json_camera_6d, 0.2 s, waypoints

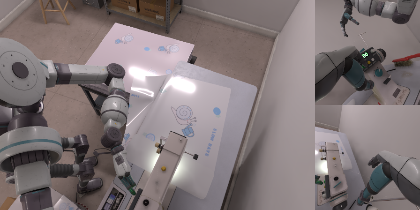R -25 401 700, 3 48 88, 94 -31 14, 119, tips 21 -14 152, 30 130 154, 6 130 155. L -125 386 1068, 37 87 32, -33 -20 92, 38, tips 21 -18 153, 21 -98 154, 8 -55 93. Camera 1303, -2 -48 -88
{"right": {"position": [-0.025, 0.401, 0.700], "rotation": [-0.337, -0.822, 0.460, 0.941, -0.307, 0.141], "gripper": 0.119, "thumb": [0.021, -0.014, 0.152], "index": [0.030, 0.130, 0.154], "middle": [0.006, 0.130, 0.155]}, "left": {"position": [-0.125, 0.386, 1.068], "rotation": [-0.869, 0.446, -0.213, -0.329, -0.200, 0.923], "gripper": 0.038, "thumb": [0.021, -0.018, 0.153], "index": [0.021, -0.098, 0.154], "middle": [0.008, -0.055, 0.093]}}

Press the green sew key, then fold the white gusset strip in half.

{"right": {"position": [-0.025, 0.400, 0.700], "rotation": [-0.337, -0.822, 0.460, 0.941, -0.307, 0.141], "gripper": 0.119, "thumb": [0.021, -0.014, 0.152], "index": [0.030, 0.130, 0.154], "middle": [0.006, 0.130, 0.155]}, "left": {"position": [-0.126, 0.385, 1.068], "rotation": [-0.869, 0.447, -0.213, -0.329, -0.199, 0.923], "gripper": 0.038, "thumb": [0.021, -0.017, 0.153], "index": [0.021, -0.098, 0.155], "middle": [0.008, -0.055, 0.093]}}
